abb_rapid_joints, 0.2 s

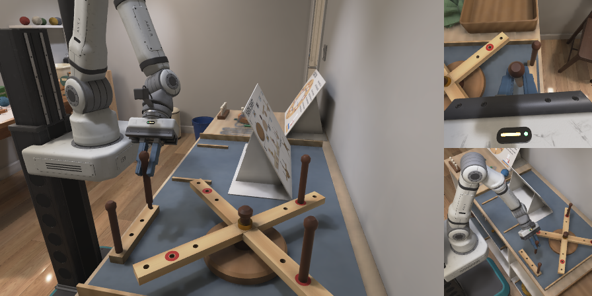R joints 22 15 140 -90 40 -35, 377 -280 189, 5 -72 -70, -100 -8 0, 15. Torso joints 522. Base. Camera 663 -793 480, -20 90 -39, 98 21 -1
MoveAbsJ [21.6,15.5,140.5,-90.2,40.2,-34.8], vmax, fine, tool0;
g_MoveTo 14.8;
Set_torso [521.9];
Set_base [0.0,0.0,0.0];

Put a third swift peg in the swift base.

MoveAbsJ [17.6,12.6,140.0,-91.1,37.8,-40.0], vmax, fine, tool0;
g_MoveTo 6.5;
